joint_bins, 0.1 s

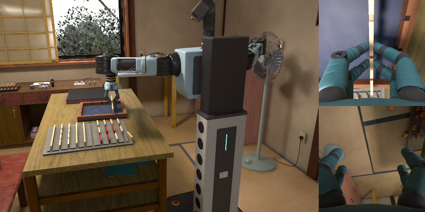R joints 106 57 -105 108 98 -86 -25, 458 -237 152, 0 0 -100, 26 97 0, 102, tips 18 -59 131, 19 59 131, -19 59 131, -19 -59 131. L joints 93 71 -105 92 -90 77 -79, 480 411 62, 3 0 -100, -16 -99 -1, 0, tips 18 7 130, 19 -9 131, -19 -8 130, -19 7 130. Torso joints 620. Base. Camera -1193 705 587, 89 -32 -31, -34 -94 0

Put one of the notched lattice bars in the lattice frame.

128 128 128 128 128 128 128 233 128 128 128 128 128 128 128 128 128 128 128 128 127 127 128 127 128 126 128 0 128 128 128 128 128 128 128 128 128 128 128 128 128 128 128 128
